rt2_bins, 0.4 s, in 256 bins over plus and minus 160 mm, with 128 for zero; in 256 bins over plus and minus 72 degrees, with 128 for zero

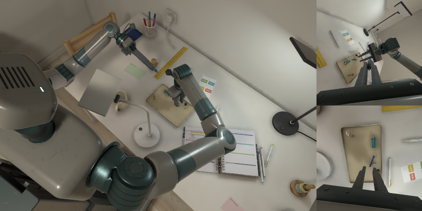R 570 -154 57, -4 -6 -100, 93 -37 -2, 27. L 592 42 225, -8 -92 -38, -34 -33 88, 12. Base. Camera 61 -329 1120, 37 22 -90, 53 -85 1

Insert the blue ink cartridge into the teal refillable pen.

0 128 127 125 127 128 120 202 128 128 128 128 128 128 255 128 128 128
